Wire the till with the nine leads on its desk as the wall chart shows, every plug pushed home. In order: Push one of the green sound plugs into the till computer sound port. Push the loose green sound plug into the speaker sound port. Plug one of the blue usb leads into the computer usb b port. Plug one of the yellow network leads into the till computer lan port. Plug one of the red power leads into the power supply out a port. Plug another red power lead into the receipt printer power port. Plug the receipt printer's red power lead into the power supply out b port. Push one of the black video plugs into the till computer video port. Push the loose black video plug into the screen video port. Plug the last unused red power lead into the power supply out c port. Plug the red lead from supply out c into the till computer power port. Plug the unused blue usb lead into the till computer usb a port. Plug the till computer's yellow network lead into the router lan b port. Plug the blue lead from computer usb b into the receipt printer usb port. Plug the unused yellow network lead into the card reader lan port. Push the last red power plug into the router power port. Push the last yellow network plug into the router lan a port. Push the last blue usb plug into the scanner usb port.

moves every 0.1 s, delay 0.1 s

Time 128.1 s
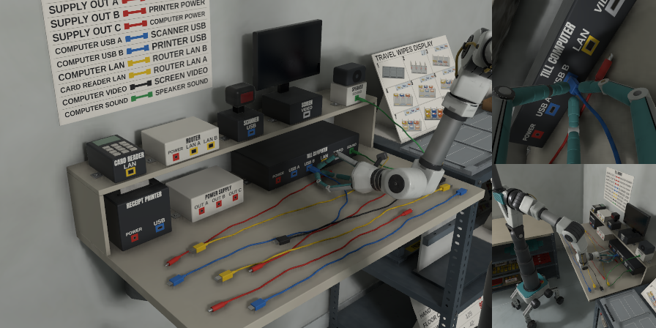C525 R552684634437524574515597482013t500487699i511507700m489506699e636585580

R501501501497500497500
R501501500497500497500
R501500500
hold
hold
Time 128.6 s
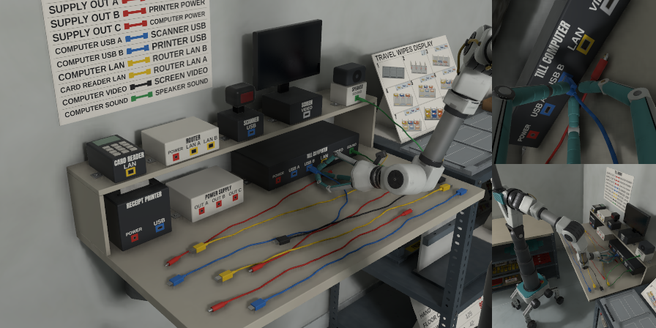C525 R552685635438529573519596478013t500487699i511507700m489506699e637583581

hold
Rt500504500i495496499m505497500
hold
hold
Rt500502500i497498500m505498500
Rt500503501i495497500m507497500
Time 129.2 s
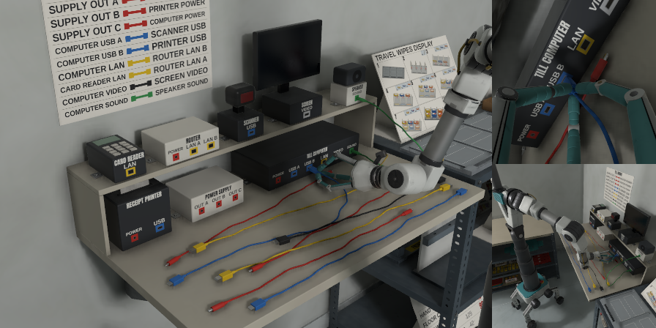C525 R552685634438529573519596478006t500490699i508504700m492505700e637583581

Rt500503501i493496499
Rt500503500i491496497m509496498
Rt500503499i490495496m510495496
Rt500503497i491496496m509496496
hold
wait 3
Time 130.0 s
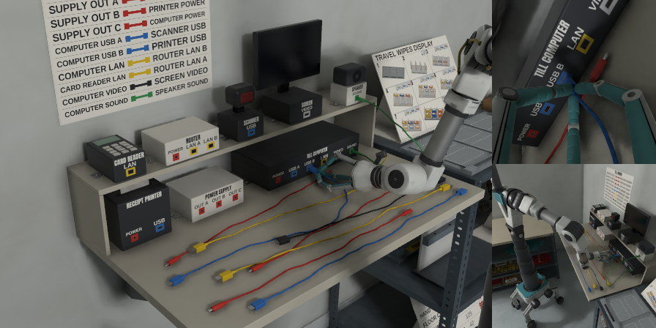C525 R552685634438529573519596478004t500492699i507504700m492504701e638583581

R499497500502501502500
R499497499504501504500
R498497499506500505500
R498497499507500506500
hold
hold
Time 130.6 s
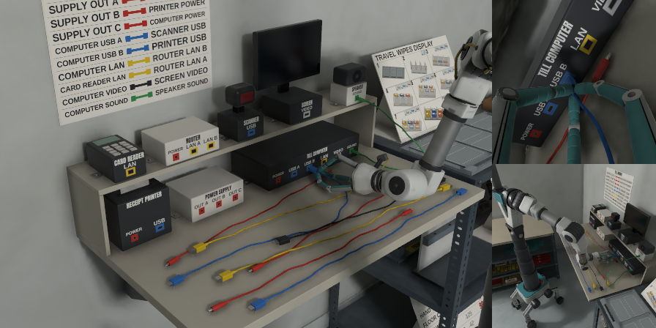C525 R552684634437522574514597483004t500492699i506504700m492505701e635586580

hold
hold
hold
Rt500499502i496498497m506496497
Ri495497497m508494496
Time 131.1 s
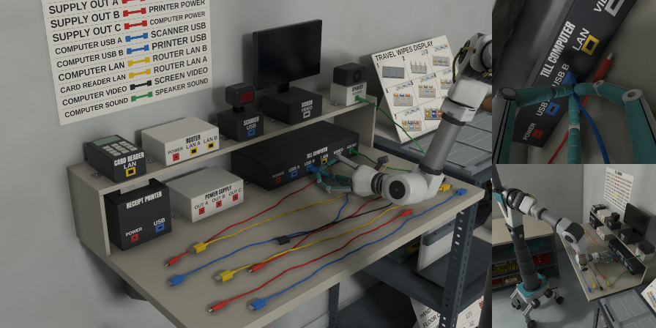C525 R552684634437520575512598485003t500492699i506503700m493505700e635587580

Rt500499502i494497497m509493496
Rt500501500i491497496m511493495
Rt500503499i488497495
Rt500506497i487498495m512495495
hold
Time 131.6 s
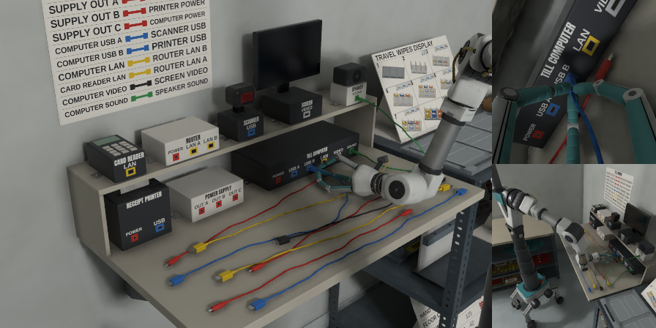C525 R552684634437519575512598485003t500489701i506502698m494502699e634587580

hold
hold
R499500501t500502499i497498499
R497501503t500503499i496496499
R496501504t500505499i494495498
R495499505t500508498i490494497
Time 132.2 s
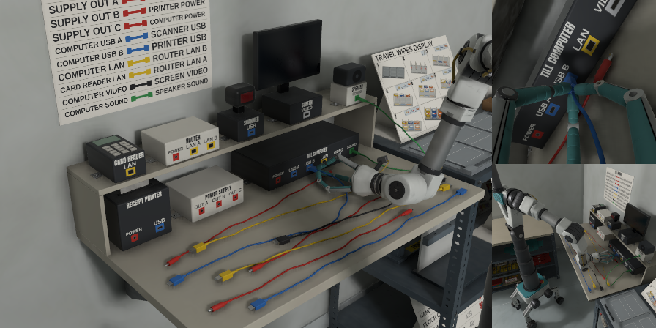C525 R552684634437519575512598485003t500489700i506503699m495502698e634588580

R494498506t500510498i487493496
R493498508t500511497i485492495
R492498509
R492498508
Rt500501499i497497498
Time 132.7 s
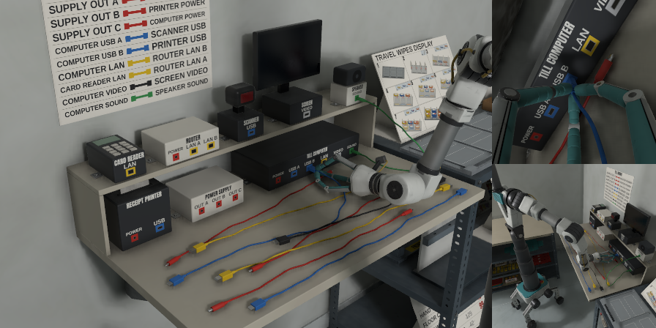C525 R551685635437519575512598485002t500491700i505504699m494503698e633588580

Ri496495498
Ri495492497
Rt500503498i492491496
Rt500505498i489490496
Rt500507498i487488496
R496497505
R498497503
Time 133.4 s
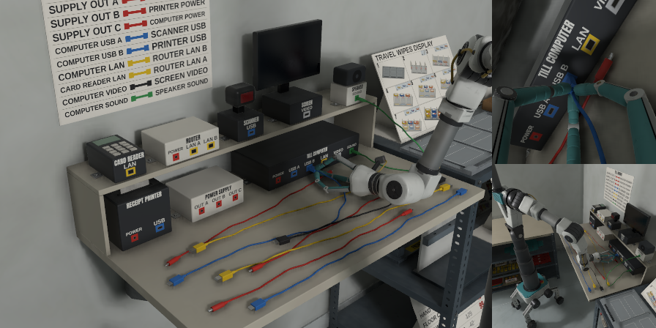C525 R551685635437520575513598485002t500489699i505503698m495502698e633588580

R499497500
R501498499t500503500i498499499
Rt500505500i497498498
Rt500507500i496498497m511495496
R501498499t500509499i493496496m510495496
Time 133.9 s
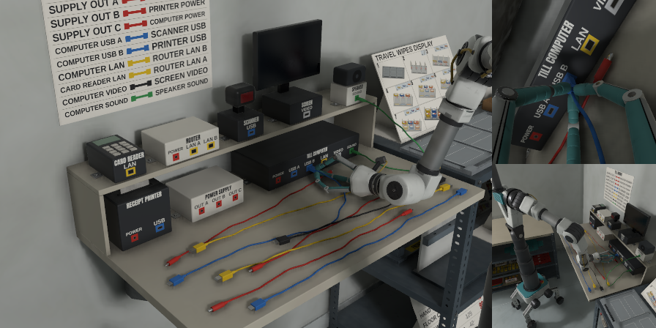C525 R551685635437519575512598485003t500489700i506503699m495503699e634588580

R501498499t500511497i490494495m510495496
Rt500511496i488492495m510495496
Rt500491499i501500497m490506500
Rt500486499i508504496m486508499
Rt500487498i511505497m487507498
Rt500483500i513507501m494503500
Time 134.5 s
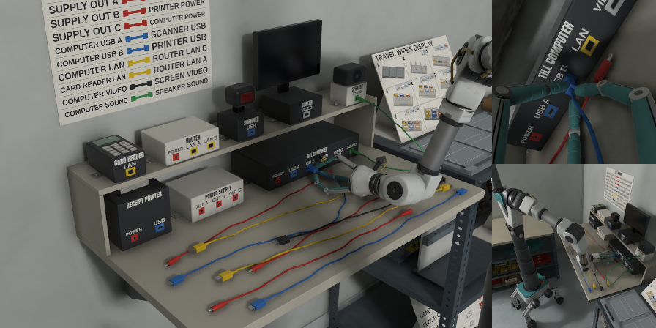C525 R551685635437519575512598485019t500480700i509506695m485509698e634588580

Rt500479501i504502504m502499502
Rt500482501i499500503m507497504
Rt500491500i493498504m508496502
Ri495498502m504498500
Ri498499500m500500498
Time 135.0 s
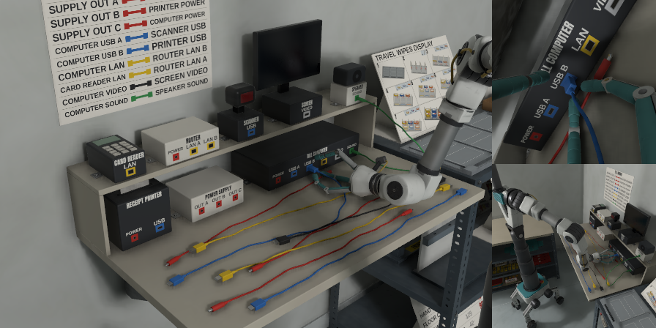C525 R551685635437519575512598485035t500457700i513508700m489507701e634588580

Rt500501500i501500499m498501499
Rt500502500
hold
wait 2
R505489493
R512480486
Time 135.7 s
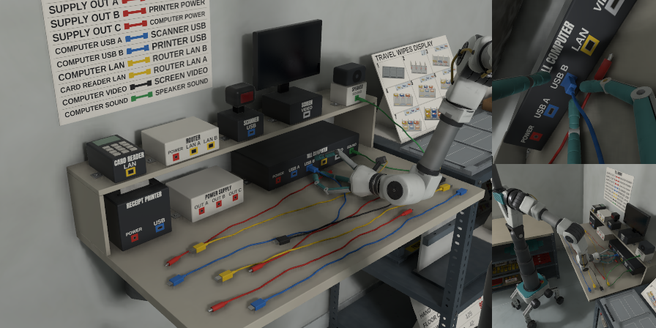C525 R551685635437519575512598485035t500459700i513508699m487508699e634588580

R523472475500502500500
R531471468498504499500
R535474474493513495500
R534478487488521492500
R531482497483527491500
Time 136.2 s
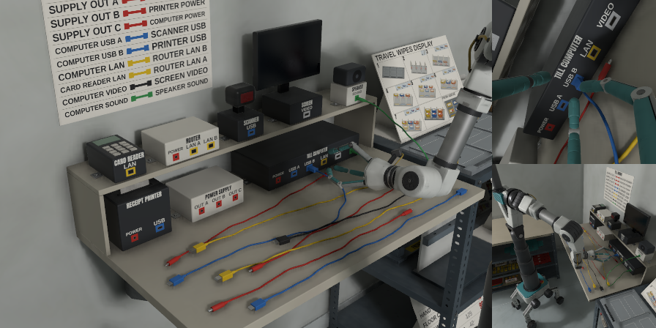C525 R563675626445526580514597479035t500459700i513508699m487508699e646576580

R530485503481529491500
R530486505479530492500
R529487506479530494500
R529487507478531496500
R530488508478531498500
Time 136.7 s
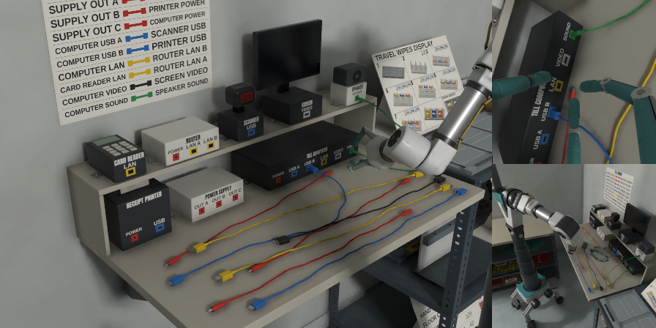C525 R577671628482552583510585449035t500459700i513508699m487508699e653568579

R531488509478531500500
R531488510478531502500
R532487510478531504500
R532487510479531506500
R534488511480530508500
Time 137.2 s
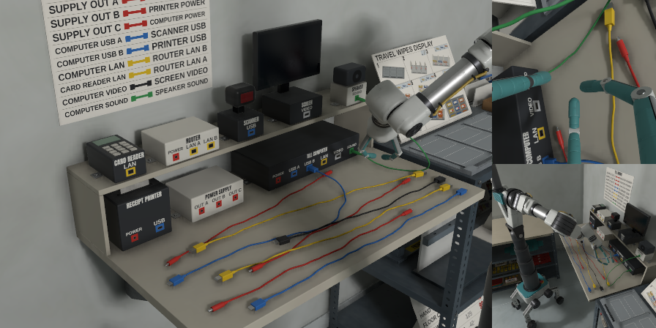C525 R593668631516577561479563426035t500459700i513508699m487508699e658562577

R534489511480530510500
R535490511481530512500e519496492
R535494510482530514500e518499491
R535508510484530515500
R534523509486528515500
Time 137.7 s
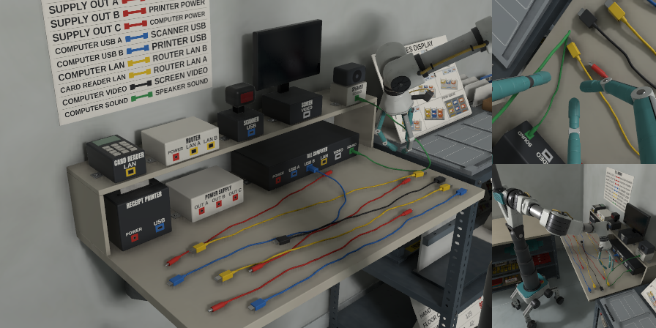C525 R609665634522594526436534431035t500459700i513508699m487508699e666558573

R529532508490523512500
R522535505493517510500
R513532502496510506500
R507527500498506503500
R503516499
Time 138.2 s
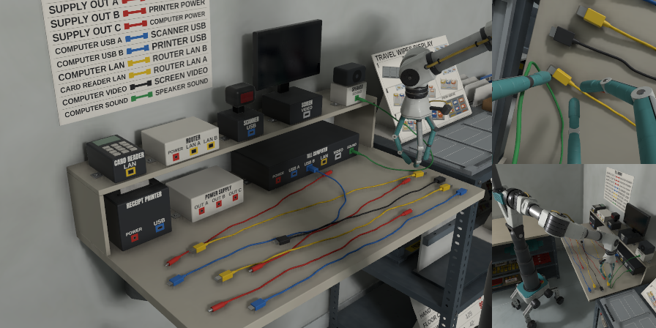C525 R620680637509599505413510453035t500459700i513508699m487508699e666559574

hold
hold
hold
R499504501501503500500
R498508504500507500500
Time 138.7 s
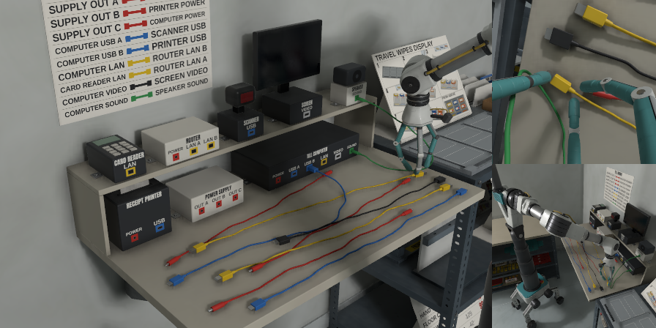C525 R620683637509600504412510454035t500459700i513508699m487508699e664559574

R499510504
R499508501500504500500
R501506499
R500504498
Rt500501499
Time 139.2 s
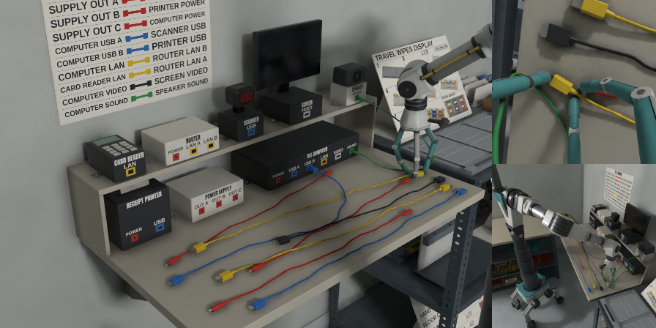C525 R620687638509600504409510460035t500459700i513508699m487508699e661561576

Rt500502499
Rt500504499
Rt500505500
hold
Rt500504501
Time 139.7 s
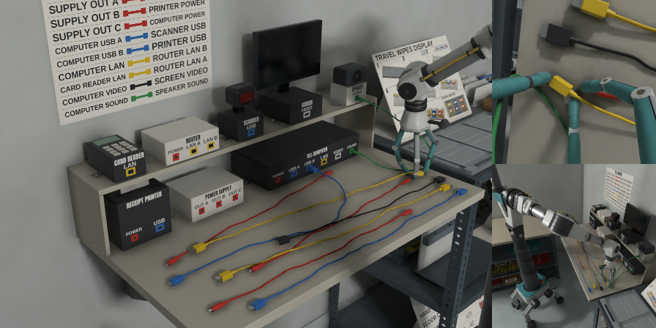C525 R620687638509599504409510460034t500460699i513508699m487508699e661561576

Rt500503501
Rt500501501i494496500m505497500
Rt500500501
Rt500499500
Rt500498500i499499500
Rt500499499
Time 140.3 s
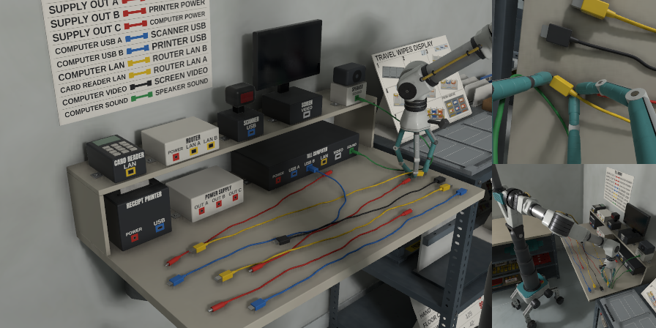C525 R620687638510599504409511460026t500460700i507504699m492505699e661561576

Rt500499499
Rt500501498
Rt500502499
Rt500503500
R500499498t500503502
Rt500504503
Rt500504503
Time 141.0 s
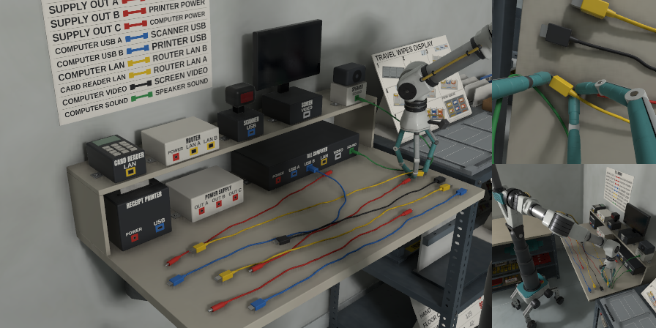C525 R620688638509599504409510460026t500460699i508504699m492505699e661561576

hold
Rt500503500
Rt500502498
R498501497501500498500t500497498m501499500
R497500497503500493500t500497498
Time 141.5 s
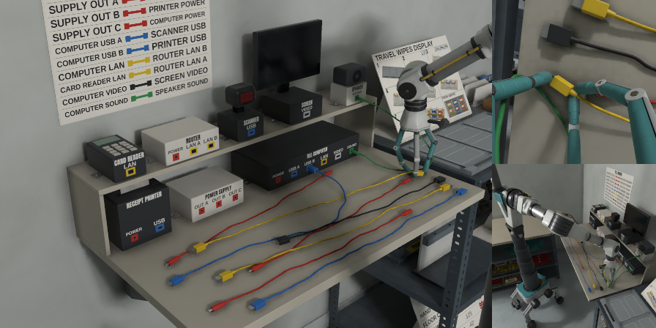C525 R620687638510599505409511460026t500461700i508504699m492505700e661561576

R496499496505500487500t500497498
R496497496507500483500t500500499
R496497496509500481500t500501500
R495497496510500480500t500502501
R495497497510500480500
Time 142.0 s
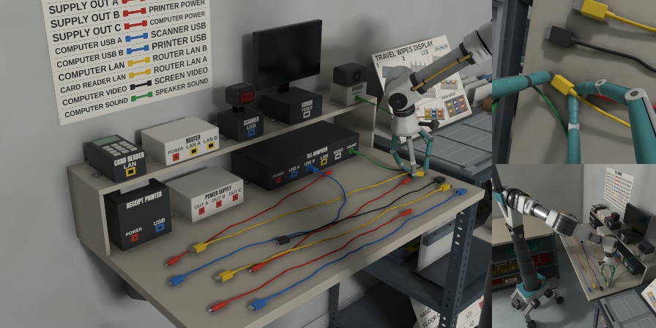C525 R619687638531594513414534462027t500458698i508504699m492504700e653564579

R495498497509500480500
R496498497509500480500
R496499496509500479500
R496499496510500479500
R496500496510499479500
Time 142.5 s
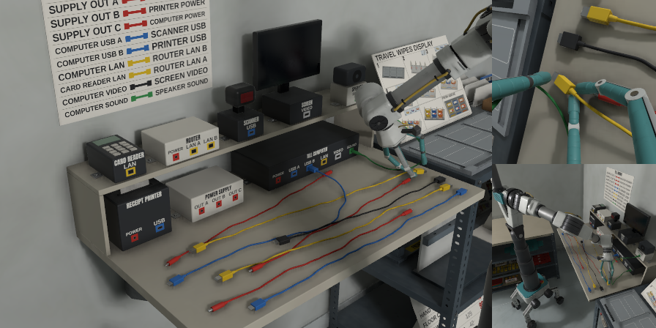C525 R619686638555580524427560468026t500460699i508504699m493504700e642571582

R497500497509500480500e455523502
R498500497509500480500
R497499498509500480500
R498500497509500480500
R498500497510500480500
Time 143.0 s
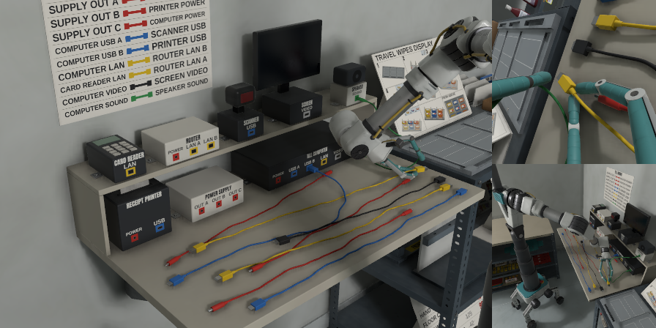C525 R619685638577555533450583478026t500460699i508504699m493504700e623580583

R499501497509499481500
R498500498506499486500
hold
hold
hold
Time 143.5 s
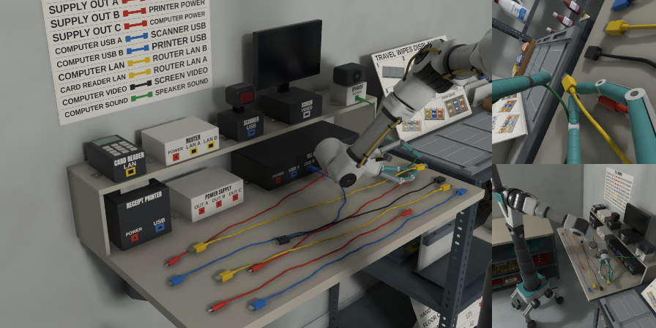C525 R618684638587531538472595487026t500460699i508504699m493504700e609591579

hold
Rt500508500
Rt500504502
Rt500504502
Rt500505501
